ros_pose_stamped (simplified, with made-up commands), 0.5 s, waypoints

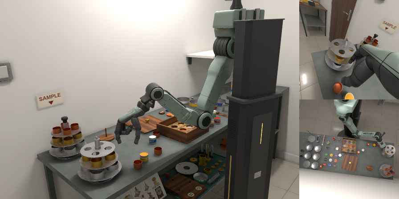R 60 603 145, -21 16 -97, 56 83 1, 39, tips 19 16 149, 20 95 150, 8 53 89, -13 48 80. Camera -949 967 657, 86 -42 -28, -44 -89 -4
pose: {position: {x: 0.0601, y: 0.6033, z: 0.1446}, orientation: {x: -0.290, y: -0.948, z: -0.044, w: 0.123}}
gripper: {position: 0.0386}
thumb: {thumb_x: 0.0193, thumb_y: 0.0163, thumb_z: 0.1488}
index: {index_x: 0.0197, index_y: 0.0954, index_z: 0.1504}
middle: {middle_x: 0.0080, middle_y: 0.0525, middle_z: 0.0891}
ring: {ring_x: -0.0134, ring_y: 0.0483, ring_z: 0.0798}

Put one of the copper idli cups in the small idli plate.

pose: {position: {x: 0.0480, y: 0.5639, z: 0.0636}, orientation: {x: -0.164, y: -0.982, z: -0.014, w: 0.090}}
gripper: {position: 0.0388}
thumb: {thumb_x: 0.0194, thumb_y: 0.0165, thumb_z: 0.1488}
index: {index_x: 0.0197, index_y: 0.0957, index_z: 0.1504}
middle: {middle_x: 0.0080, middle_y: 0.0526, middle_z: 0.0892}
ring: {ring_x: -0.0134, ring_y: 0.0483, ring_z: 0.0799}
